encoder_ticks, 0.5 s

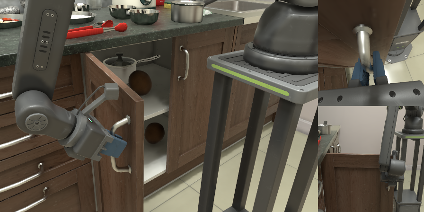R joints -58 70 90 154 -68 -10, 187 239 714, -2 -77 -63, -100 3 -1, 11. Camera -259 450 1052, 73 -52 -45, -57 -82 3
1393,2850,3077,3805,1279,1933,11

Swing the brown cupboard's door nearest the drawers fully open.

1378,2861,3029,3818,1252,1913,0
